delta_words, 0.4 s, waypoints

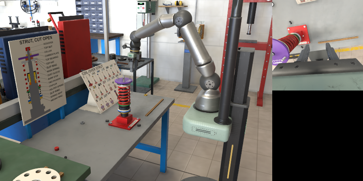R -19 434 1630, -7 100 4, 50 0 87, 48. Base. Camera 1483, 0 34 94, 100 1 0

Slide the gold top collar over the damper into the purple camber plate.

R right 31 down 85 away 117 tipaway 2 tipleft 3 close 1 B500500500
